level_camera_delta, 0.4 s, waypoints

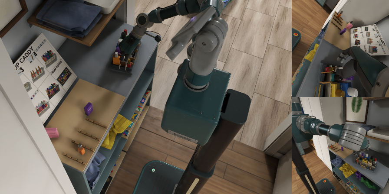R -19 1206 1008, -14 99 10, -62 -1 -79, 25, tips 15 26 124, 24 66 125, 7 67 125, -10 43 58, -22 41 52. Base. Camera 1321, 5 84 54, 100 -6 0

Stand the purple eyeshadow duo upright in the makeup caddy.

R450471424509496511529t500486500i500515500m500515500r500498508l501499507 B500500501
